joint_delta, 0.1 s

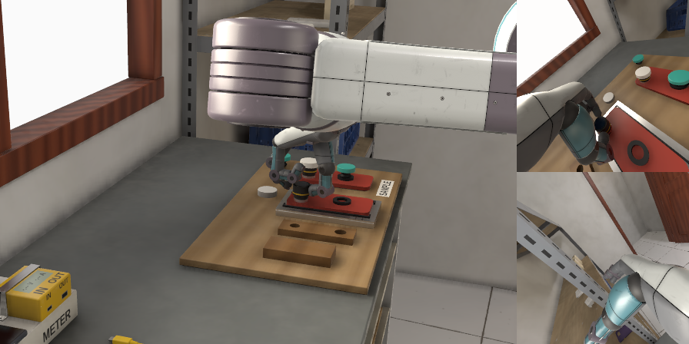R joints 47 140 -9 141 72 -99 -152, 466 -581 416, 65 -65 -39, -73 -67 -10, 119, tips 21 -14 152, 30 130 154, 6 130 155. L joints 130 17 -103 128 48 -75 92, 529 -177 53, 0 -1 -100, -88 48 0, 22, tips 24 -29 133, 25 -88 135, 9 -54 92. Torso joints 313. Camera 485 1124 535, 9 -94 -32, -99 -11 4

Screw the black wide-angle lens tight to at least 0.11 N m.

R501500501500500500500500t500500500m500500500 L483440518485529323702500t500500500i500501500m500499499
